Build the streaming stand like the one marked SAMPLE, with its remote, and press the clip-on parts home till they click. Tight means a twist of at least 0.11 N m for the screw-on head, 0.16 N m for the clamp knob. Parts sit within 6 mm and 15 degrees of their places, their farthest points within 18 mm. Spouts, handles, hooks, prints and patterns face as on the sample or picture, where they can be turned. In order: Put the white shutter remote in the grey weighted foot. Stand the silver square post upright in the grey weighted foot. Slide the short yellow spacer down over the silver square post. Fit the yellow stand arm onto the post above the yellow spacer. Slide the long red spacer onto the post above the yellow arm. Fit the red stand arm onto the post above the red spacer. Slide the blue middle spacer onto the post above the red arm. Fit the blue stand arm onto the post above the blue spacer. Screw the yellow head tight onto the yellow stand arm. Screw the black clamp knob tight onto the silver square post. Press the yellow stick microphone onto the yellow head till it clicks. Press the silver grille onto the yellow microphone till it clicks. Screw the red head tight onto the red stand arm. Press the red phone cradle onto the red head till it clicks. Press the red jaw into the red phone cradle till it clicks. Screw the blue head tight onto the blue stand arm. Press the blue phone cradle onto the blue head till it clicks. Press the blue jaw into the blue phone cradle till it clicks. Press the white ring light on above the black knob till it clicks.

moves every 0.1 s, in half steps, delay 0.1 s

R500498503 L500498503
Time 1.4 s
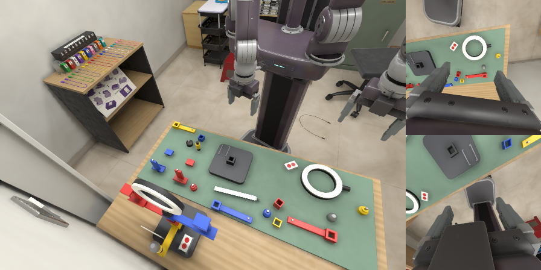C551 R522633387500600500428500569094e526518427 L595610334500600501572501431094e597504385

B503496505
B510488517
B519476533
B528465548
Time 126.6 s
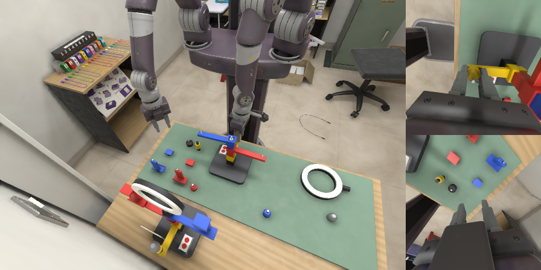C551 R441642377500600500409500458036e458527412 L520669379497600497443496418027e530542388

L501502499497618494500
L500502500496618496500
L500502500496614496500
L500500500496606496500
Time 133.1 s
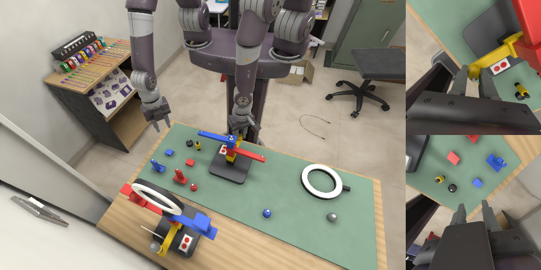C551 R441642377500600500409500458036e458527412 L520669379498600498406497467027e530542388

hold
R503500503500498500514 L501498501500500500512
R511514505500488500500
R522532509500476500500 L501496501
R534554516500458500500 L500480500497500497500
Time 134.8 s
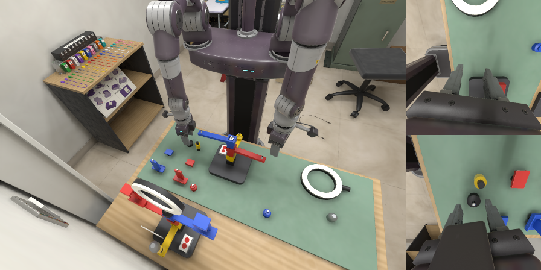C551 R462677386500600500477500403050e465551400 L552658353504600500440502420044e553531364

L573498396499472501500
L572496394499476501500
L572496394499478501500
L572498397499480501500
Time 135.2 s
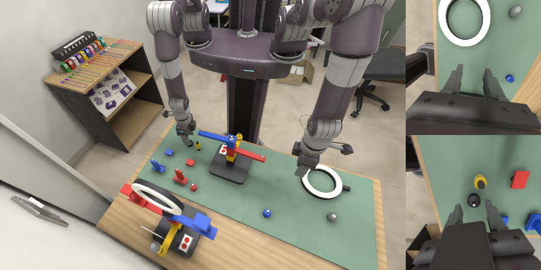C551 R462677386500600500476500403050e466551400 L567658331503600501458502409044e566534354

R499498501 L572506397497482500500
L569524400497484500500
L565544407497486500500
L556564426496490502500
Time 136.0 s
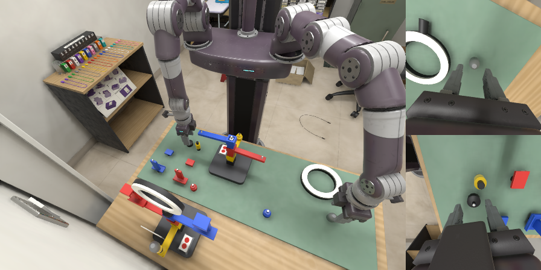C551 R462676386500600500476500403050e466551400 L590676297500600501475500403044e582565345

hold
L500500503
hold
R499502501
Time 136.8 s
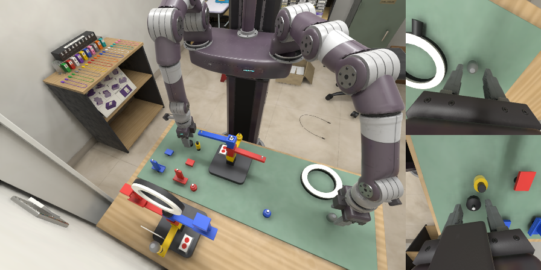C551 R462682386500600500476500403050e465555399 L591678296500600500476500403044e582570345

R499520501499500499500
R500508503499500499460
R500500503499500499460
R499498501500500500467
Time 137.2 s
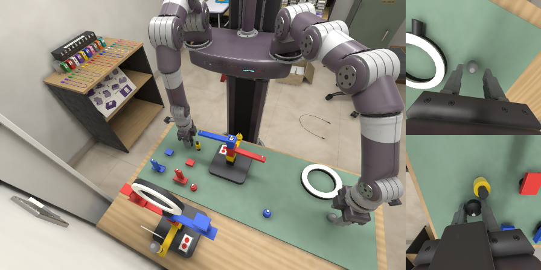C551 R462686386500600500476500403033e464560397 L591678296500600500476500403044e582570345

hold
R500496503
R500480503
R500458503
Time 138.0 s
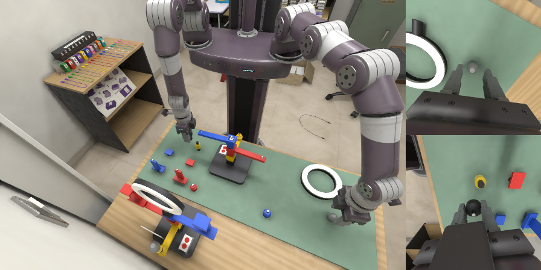C551 R463671386500600499480499402032e466548400 L591678296500600500476500403044e582570345

R565404501501444499500
R574404500501438499500
R576404500501436499500
R579404497501434499500
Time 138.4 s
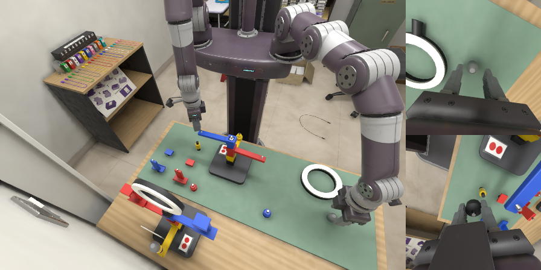C551 R477652385499600499520500402032e477530408 L591679296500600500476500403044e582570345

R582412483501432499500
R584424466501430499500
R583444444503432497500
R581460425503436497500
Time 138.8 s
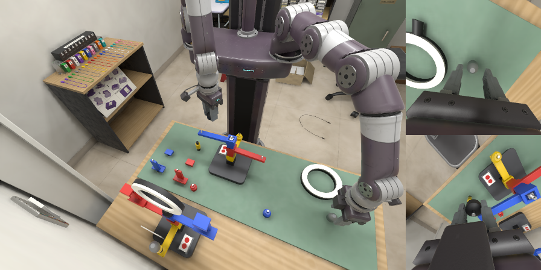C551 R494635380499600500563500422032e488518417 L591678297500600500476500403044e582570345

R575478414500444497500
R565490416499452499500
R549498433499466499500
R532498454499478499500
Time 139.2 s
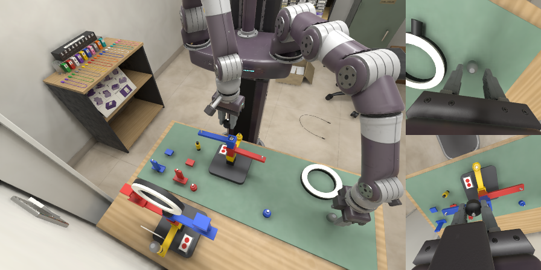C551 R508631363499600501587501451032e495522411 L591679296500600500476500403044e582570345

R516498477499488499500
hold
hold
R499498501499500499500
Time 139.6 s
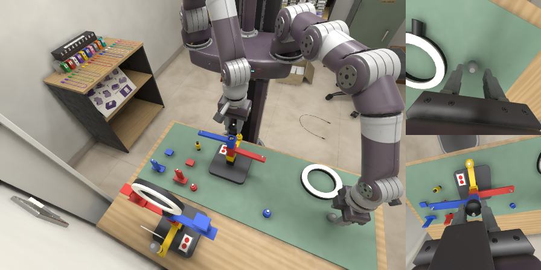C551 R511631359500600501591501458032e498525407 L591678296500600500476500403044e582570345

hold
hold
R499500504
hold
R496500499
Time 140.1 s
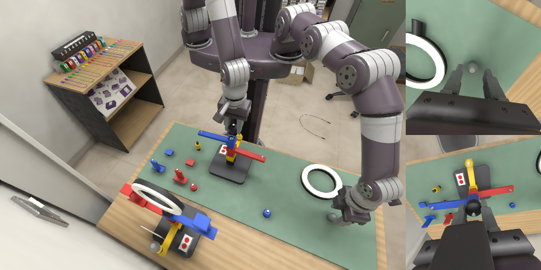C551 R511631359500600500591500458032e497525407 L591678296500600500476500403044e582570345

R491500489
R488506483497502500500
R488512483
R491516492
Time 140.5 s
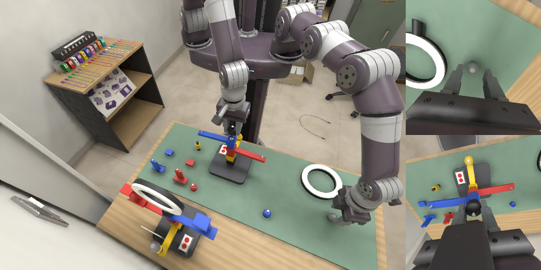C551 R510631356500600500590500457032e497526406 L591678296500600500476500403044e582570345

R497514500
R502512507
R503512508
R502512507
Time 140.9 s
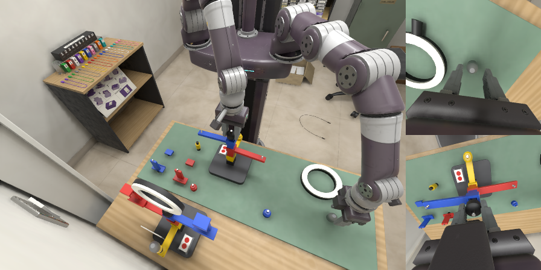C551 R509635355500600499590500457032e497529404 L591678296500600500476500403044e582570345

R500508503
R499504501
hold
hold
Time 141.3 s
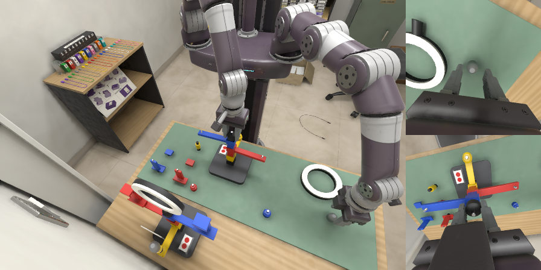C551 R509637356500600499590500457032e497530404 L591678296500600500476500403044e582570345

hold
hold
hold
R497498503
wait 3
R499502504
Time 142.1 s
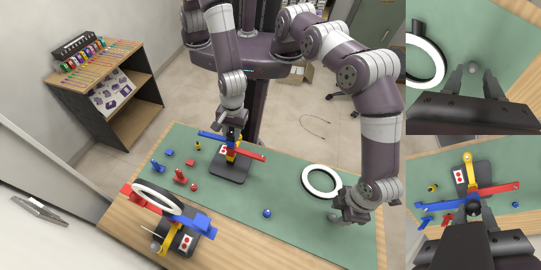C551 R509637356500600499590500457032e497530404 L591678296500600500476500403044e582570345

R499504504500504500500
R500504503500518500500
R500504503500540500500
R499504504500572500500
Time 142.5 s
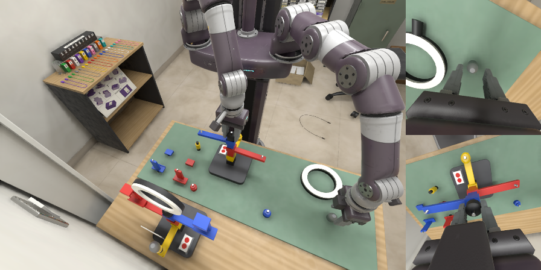C551 R509637356500600499586500449032e497530404 L591678296500600500476500403044e582570345

R499504504499600499500
R499504504499614499500
R497504503500616500500
R499504501500616500500
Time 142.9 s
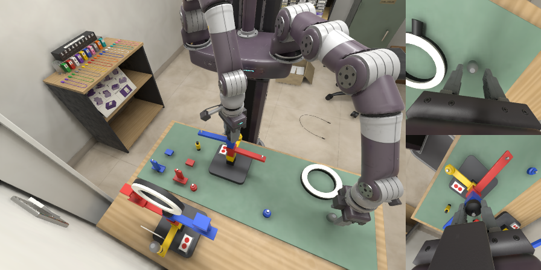C551 R509637356500600499534499406032e497530404 L591678296500600500476500403044e582570345

R499504504499616499500
R499504504499616499500
R497504503499618499500
R499504501500618500500
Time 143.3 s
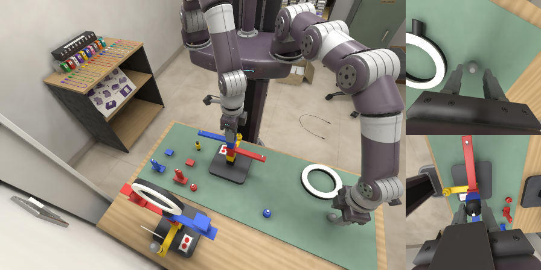C551 R509637356500600499454499411032e497530404 L591678296500600500476500403044e582570345

R499504501500616500500
R497504503500616500500
R497504503499618499500
R499504504499618501500
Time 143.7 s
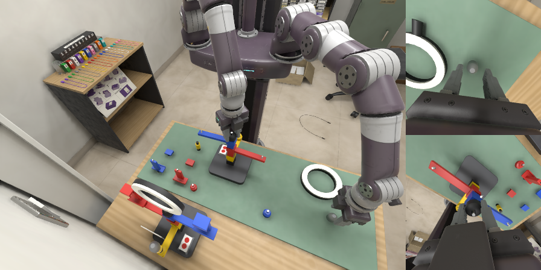C551 R509637355501600499403500474032e497530403 L591678296500600500476500403044e582570345

R499504504500616500500
R499504504500616500500
R496504504500616500500
R497504506500616500500
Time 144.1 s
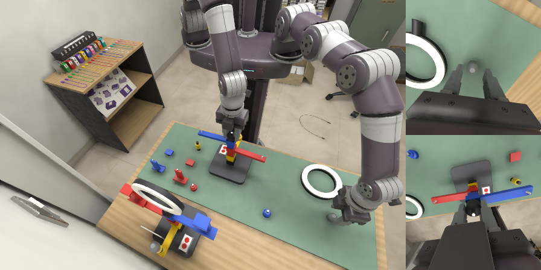C551 R509637355500600499416501554032e497530404 L591678296500600500476500403044e582570345

R497504506500618500500
R499504504500618500500
R499504504500616500500
R499504504500616500500
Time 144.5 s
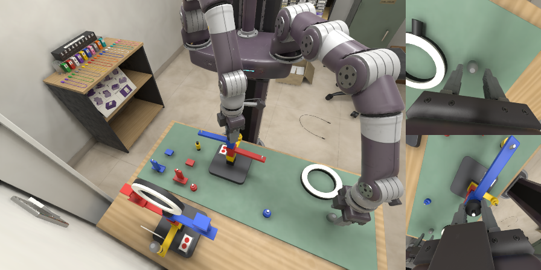C551 R509637355500600498482501598032e497530404 L591678296500600500476500403044e582570345

R497504506500616500500
R497504506500616500500
R499504504500612500500
R499504504500590500500
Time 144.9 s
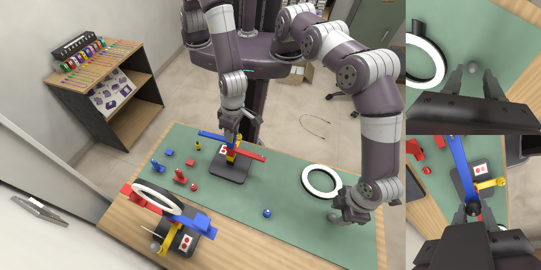C551 R509638355500600499560501580032e497530404 L591678296500600500476500403044e582570345

R499504504500562500500
R497504506500532500500
hold
hold
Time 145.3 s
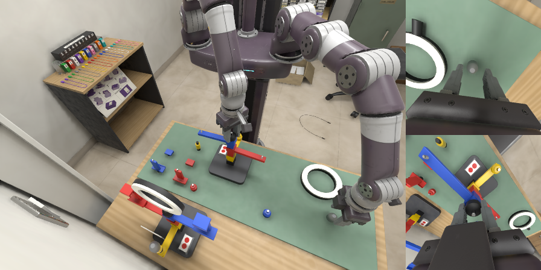C551 R509638355500600499585501552032e497531404 L591678296500600500476500403044e582570345

R499502504500502500512
R499500504500498500500
R497498503500482500500
R499498504500460500500
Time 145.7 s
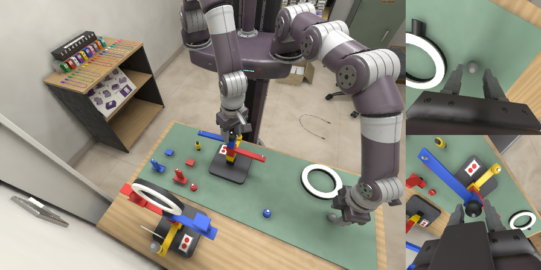C551 R509638356500600499584501554044e497531404 L591678296500600500476500403044e582570345

R500498503500428500500
R500498503500402500500
R499498501500388500500
R497498503500386500500
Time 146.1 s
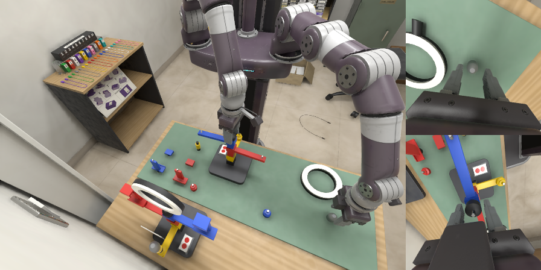C551 R509638356500600499543501590044e497530404 L591678296500600500476500403044e582570345

R497498503500386500500
R500498503500386500500
R500498503500384500500
R500498503500384500500
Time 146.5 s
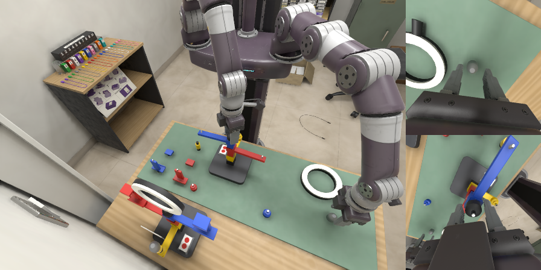C551 R509638356500600499473501596044e497530404 L591678296500600500476500403044e582570345

R499498504499384501500
R499500504499386501500
R500500503501386501500
R499498501501386501500
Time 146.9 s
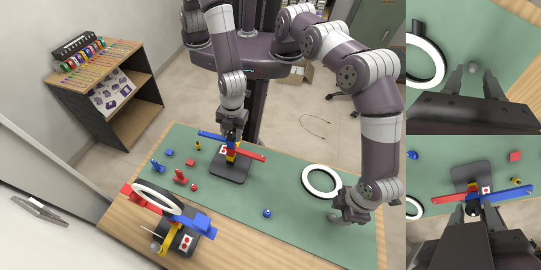C551 R509638356500600498407501536044e497530404 L591678296500600500476500403044e582570345

R499498501500384500500
R497498503500384500500
R499498504499386501500
R500498503499386501500
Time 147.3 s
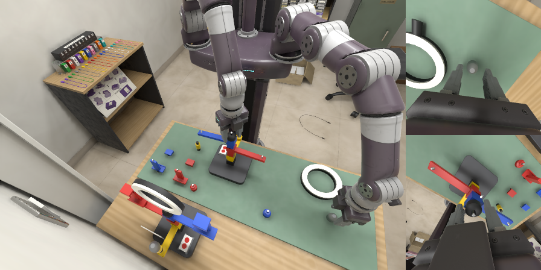C551 R509638356500600499410500456044e497530403 L591678296500600500476500403044e582570345

R500498503500386500500
R499498501501384501500
R497498503499384501500
R499498504499386501500
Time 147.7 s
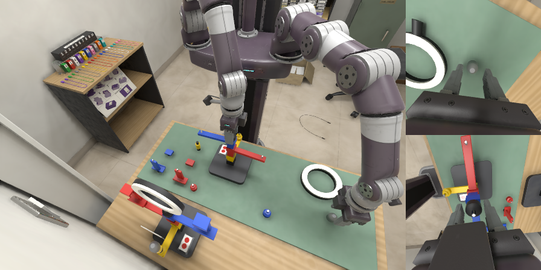C551 R509638356500600499472499404044e497531403 L591678296500600500476500403044e582570345

R499498504500386500500
R500498503500386500500
R499500501500384500500
R499498501499384501500
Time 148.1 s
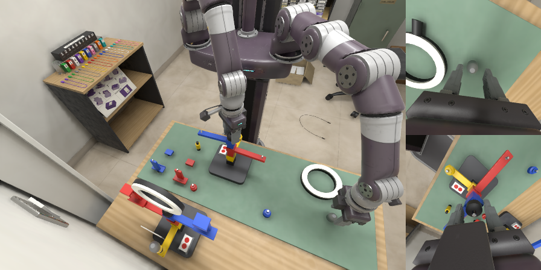C551 R509638356500600499551499414044e497530404 L591678296500600500476500403044e582570345

R500498503499386501500
R499498504500390500500
R499498504500412500500
R499498501500448500460
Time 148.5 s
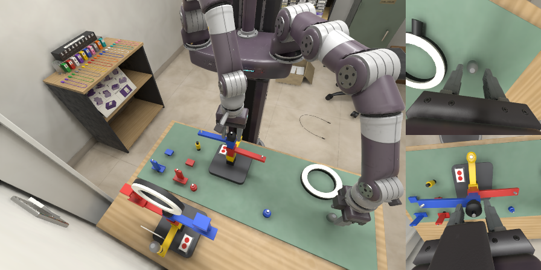C551 R509638356500600499597500476044e497530404 L591678296500600500476500403044e582570345

R500498503500508500460
R500500503500562500460
R499500504500596500500
R497500503499610499500
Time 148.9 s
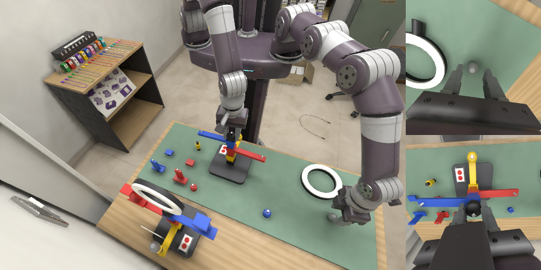C551 R509638356500600499592500462032e497530403 L591678296500600500476500403044e582570345

R497500503499616499500
R497500503500618500500
R500500503500618500500
R500500503500616500500
